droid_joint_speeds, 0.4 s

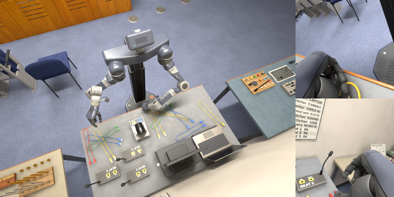R joints 87 65 -39 121 46 -97 50, 410 -469 431, 47 -2 -88, 61 -72 34, 17, tips 15 24 124, 15 69 125, 6 43 75, -10 41 66, -21 39 59. L joints 21 51 -107 84 88 -57 -73, 271 -46 0, 0 0 -100, 67 74 0, 0, tips 18 -39 106, 19 -54 107, 6 -44 66, -10 -42 58, -22 -41 52. Torso joints 664. Base. Camera 818 -252 1477, -39 16 -90, 38 92 0

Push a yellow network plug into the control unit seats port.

[0.00, 0.00, 0.00, 0.00, 0.00, 0.00, 0.00, 0.82, 0.000, 0.000, 0.000, 0.000, 0.000, 0.000, 0.000, 0.000, 0.000, 0.000, 0.000, 0.000, 0.000, 0.000, 0.000, 0.00, 0.00, 0.00, 0.00, 0.00, 0.00, 0.00, 0.81, 0.001, 0.024, 0.003, -0.003, -0.023, 0.001, 0.000, 0.002, 0.013, 0.000, 0.001, 0.007, -0.001, 0.002, 0.007, 0.000, 0.000, 0.000, 0.000]
